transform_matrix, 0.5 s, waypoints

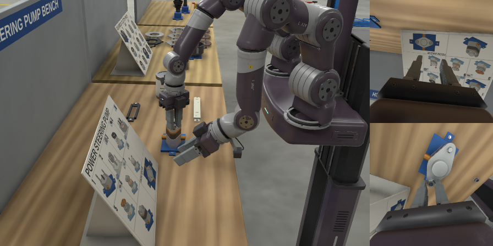R 448 -17 107, 0 1 -100, -79 -61 0, 22. L 413 247 148, 75 -13 -65, 17 99 0, 45. Base. Camera 394 1160 729, 1 -89 -46, -100 -3 2
right matrix: 0.614 -0.789 0.001 0.448 -0.789 -0.614 0.006 -0.017 -0.004 -0.004 -1.000 0.107; gripper: 0.022
left matrix: -0.640 0.170 0.749 0.413 0.108 0.985 -0.131 0.247 -0.761 -0.003 -0.649 0.148; gripper: 0.045
base: 0.000 0.000 0.000

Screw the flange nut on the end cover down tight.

right matrix: 0.858 -0.513 0.004 0.447 -0.513 -0.858 0.002 -0.019 0.003 -0.004 -1.000 0.107; gripper: 0.000
left matrix: -0.646 0.155 0.747 0.413 0.097 0.988 -0.121 0.246 -0.757 -0.006 -0.653 0.149
